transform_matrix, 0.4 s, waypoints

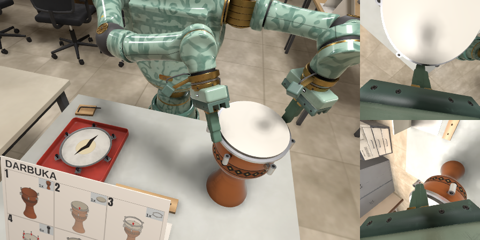R 545 241 327, 44 39 -81, -71 -40 -58, 0. L 424 414 326, -4 -8 -100, -81 -58 8, 0. Base. Camera 896 220 732, -68 -13 -72, -25 97 5
right matrix: 0.552 -0.710 0.437 0.545 -0.827 -0.401 0.393 0.241 -0.104 -0.578 -0.809 0.327; gripper: 0.000
left matrix: 0.583 -0.811 -0.040 0.424 -0.811 -0.579 -0.084 0.414 0.045 0.081 -0.996 0.326; gripper: 0.000
base: 0.000 0.000 0.000

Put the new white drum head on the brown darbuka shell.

right matrix: 0.564 -0.689 0.455 0.536 -0.818 -0.391 0.423 0.243 -0.113 -0.610 -0.784 0.319
left matrix: 0.581 -0.814 0.002 0.423 -0.811 -0.579 -0.080 0.408 0.066 0.045 -0.997 0.317
